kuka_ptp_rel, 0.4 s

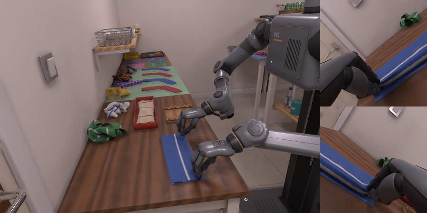R joints 33 39 -78 107 -25 -71 96, 527 -20 830, 42 2 -91, 90 3 42, 0, tips 15 38 124, 24 51 125, 6 50 125, -13 48 121. L joints -16 31 -25 118 -25 -40 53, 511 225 833, 42 2 -91, -91 -1 -42, 0, tips 16 -36 124, 24 -50 125, 6 -51 125, -13 -48 121. Torso joints 663. Base. Camera 632 783 1325, -1 -91 -41, -100 5 -8

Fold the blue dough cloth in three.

R: PTP_REL {A1 -0.39, A2 0.39, A3 -0.18, A4 2.02, A5 0.32, A6 -1.89, A7 -0.37}
R: GRIP(22.5)
R: SET_thumb({thumb_x -3.3, thumb_y -44.0, thumb_z 12.2})
R: SET_index({index_x 3.4, index_y 38.7, index_z 7.7})
R: SET_middle({middle_x 0.0, middle_y 27.8, middle_z 4.5})
R: SET_ring({ring_x -1.6, ring_y 24.3, ring_z 0.6})
L: PTP_REL {A1 -1.54, A2 0.13, A3 0.14, A4 1.82, A5 -0.11, A6 -0.64, A7 0.08}
L: GRIP(15.7)
L: SET_thumb({thumb_x -3.2, thumb_y 38.4, thumb_z 11.8})
L: SET_index({index_x 3.4, index_y -33.6, index_z 8.0})
L: SET_middle({middle_x 0.0, middle_y -24.5, middle_z 4.0})
L: SET_ring({ring_x -2.5, ring_y -20.3, ring_z 0.6})
